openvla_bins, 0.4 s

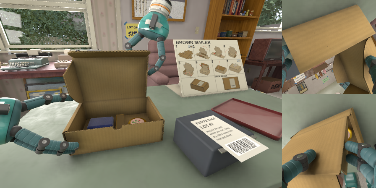R -1 -84 371, -34 92 20, 93 36 -8, 46, tips 0 -29 144, 12 33 146, -12 34 146. L -179 64 298, 72 15 68, -34 -78 53, 122, tips 0 69 147, 12 -69 148, -12 -69 148. Base. Camera 249, 0 -92 -39

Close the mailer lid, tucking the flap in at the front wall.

126 129 128 129 129 133 74 128 126 129 128 128 128 128 128 128 133 128 126 134 140 141 203 128 118 129 128 135 128 128 135 129 128 128 128
